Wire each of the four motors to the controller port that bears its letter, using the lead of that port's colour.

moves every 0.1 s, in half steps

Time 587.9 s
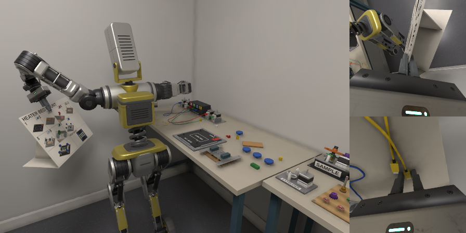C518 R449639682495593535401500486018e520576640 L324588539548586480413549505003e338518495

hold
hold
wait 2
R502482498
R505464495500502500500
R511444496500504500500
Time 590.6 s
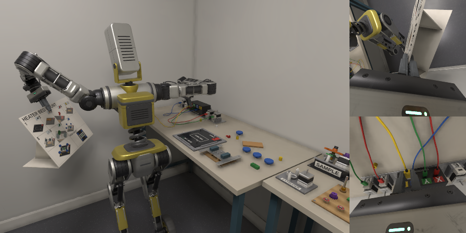C518 R533620664530594518449500586015e557567594 L324588539548586480413549505003e339518495

R541552499500508500500
R526540504
R518526504
R510512502
hold
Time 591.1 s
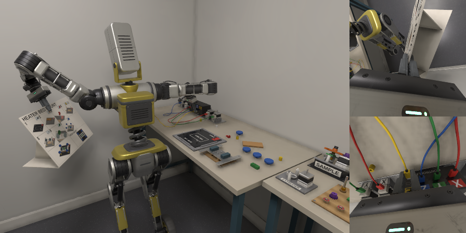C518 R540629664531594517452500588015e557567592 L324588539548586480413549505003e338518495

hold
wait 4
R507500497
R513500495
R519500498
R518500500
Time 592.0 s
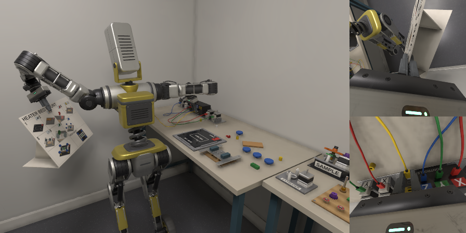C518 R542629663531594517451500587015e557566590 L324588539548586480413549505003e338518495

R518500504
R515500505
R513500507
R509500506
R507500506
